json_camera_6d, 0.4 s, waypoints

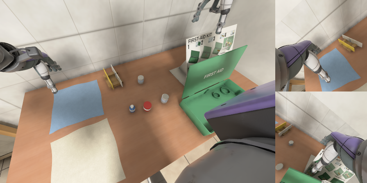R 256 -253 375, 0 57 82, -40 -75 53, 96, tips 15 -10 124, 24 101 125, 6 104 125, -10 40 66. L -308 -50 379, 0 57 82, 34 77 -54, 96, tips 15 12 123, 21 -106 124, 4 -106 125, -13 -107 122. Base. Head -25 55. Camera 545, 0 -57 -82
{"right": {"position": [0.256, -0.253, 0.375], "rotation": [-0.916, 0.327, -0.232, -0.401, -0.750, 0.526], "gripper": 0.096, "thumb": [0.015, -0.010, 0.124], "index": [0.024, 0.101, 0.125], "middle": [0.006, 0.104, 0.125], "ring": [-0.010, 0.040, 0.066]}, "left": {"position": [-0.308, -0.050, 0.379], "rotation": [0.941, -0.276, 0.196, 0.338, 0.774, -0.536], "gripper": 0.096, "thumb": [0.015, 0.012, 0.123], "index": [0.021, -0.106, 0.124], "middle": [0.004, -0.106, 0.125], "ring": [-0.013, -0.107, 0.122]}, "base": [0.000, 0.000, 0.000], "head": [-0.437, 0.959]}

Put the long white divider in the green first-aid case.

{"right": {"position": [0.192, -0.231, 0.417], "rotation": [-0.985, 0.122, -0.125, -0.171, -0.820, 0.547], "gripper": 0.060, "thumb": [0.015, 0.011, 0.124], "index": [0.024, 0.080, 0.126], "middle": [0.006, 0.083, 0.125], "ring": [-0.010, 0.040, 0.066]}, "left": {"position": [-0.308, -0.050, 0.379], "rotation": [0.941, -0.276, 0.195, 0.338, 0.774, -0.536], "gripper": 0.096, "thumb": [0.015, 0.012, 0.123], "index": [0.021, -0.106, 0.124], "middle": [0.004, -0.106, 0.125], "ring": [-0.013, -0.107, 0.122]}, "base": [0.000, 0.000, 0.000], "head": [-0.435, 0.959]}
